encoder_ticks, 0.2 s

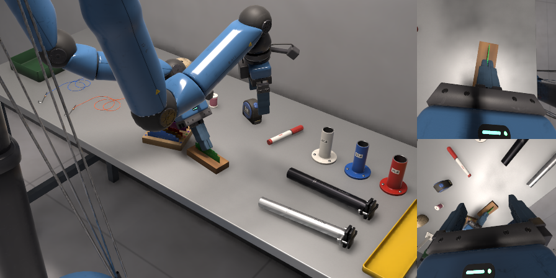R joints 1 9 107 2 -107 -145, 516 -217 230, 17 3 -98, -57 -82 -12, 94. L joints -26 11 64 37 -63 102, 441 -97 51, -1 -60 -80, -100 1 0, 1. Torso joints 831. Camera -421 -1011 965, 56 59 -58, 72 -69 0
2060,2156,3263,2069,836,396,94,1748,2174,2781,2470,1331,3210,1,831

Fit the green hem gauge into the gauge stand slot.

2060,2156,3264,2069,836,396,94,1751,2175,2767,2487,1342,3193,0,831
